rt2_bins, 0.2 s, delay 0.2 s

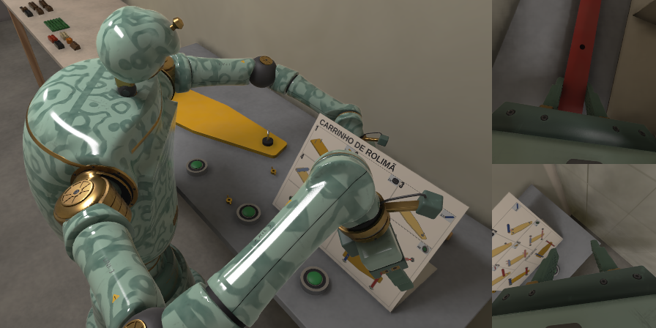R 595 -324 1141, 56 5 -83, 9 -100 0, 60. L 711 167 827, 39 -39 -83, -70 -71 0, 37. Base. Camera 380 -673 1648, -4 74 -67, 100 5 1

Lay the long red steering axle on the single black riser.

0 128 128 128 128 128 128 116 128 128 159 128 128 128 192 128 128 128
